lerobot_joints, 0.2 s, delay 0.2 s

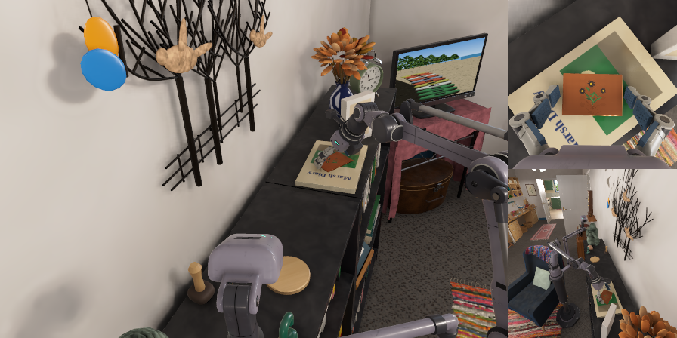R joints 2 25 98 7 59 166, 638 0 21, 52 9 -85, 16 -99 0, 106. Camera -205 515 639, 80 -25 -54, -35 -93 -10
{"j1.pos": 2.3, "j2.pos": 24.8, "j3.pos": 97.9, "j4.pos": 7.3, "j5.pos": 59.2, "j6.pos": 166.4, "grip.pos": 100}

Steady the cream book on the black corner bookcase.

{"j1.pos": 1.8, "j2.pos": 22.4, "j3.pos": 92.5, "j4.pos": 8.5, "j5.pos": 59.5, "j6.pos": 164.0, "grip.pos": 100}
